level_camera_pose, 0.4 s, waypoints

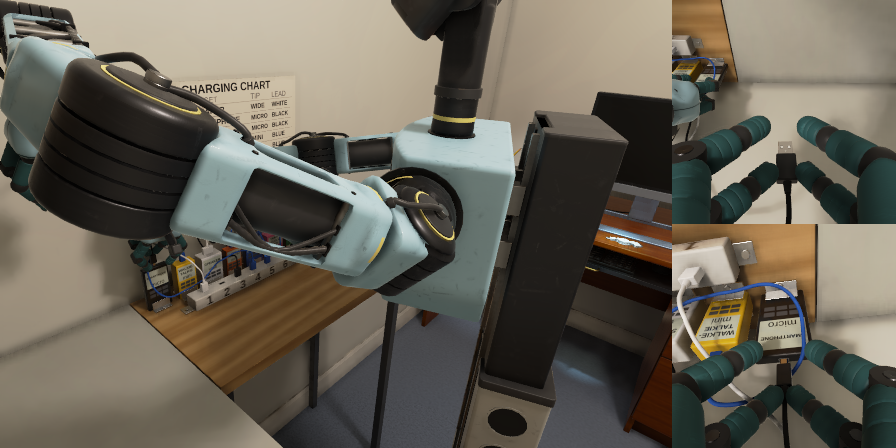R -357 440 754, -30 90 31, -75 -2 -67, 27, tips 19 -22 131, 19 22 131, -19 9 131, -19 -8 131. L -392 222 553, -30 92 26, -66 0 -75, 17, tips 19 16 131, 19 -17 131, -19 -11 130, -19 16 131. Base. Camera 579, 2 42 91, 100 -5 0
R411610438470590531425498433027t500500500i500500500m500500500r500500500 L402555388470592526434500425017t500500500i500500500m500500500r500500500 B500500500

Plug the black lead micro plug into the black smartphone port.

R410611439468589532426498433027m500484492r500516492 Lm503510496r495491497
